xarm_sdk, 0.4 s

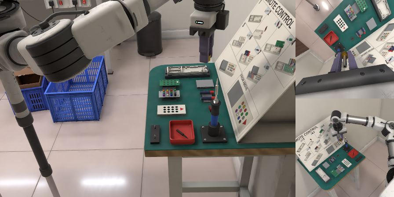R 761 -34 209, 0 1 -100, 43 90 1, 19. Base. Camera 669 -721 570, -7 81 -58, 100 4 -7
arm.set_servo_cartesian([760.6, -33.7, 209.2, 179.6, -0.1, 154.6])
arm.set_gripper_position(145)
base.move(0.0, 0.0, 0.0)

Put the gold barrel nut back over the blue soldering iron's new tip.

arm.set_servo_cartesian([780.6, -95.5, 199.7, 179.8, 0.2, 186.8])
arm.set_gripper_position(2)
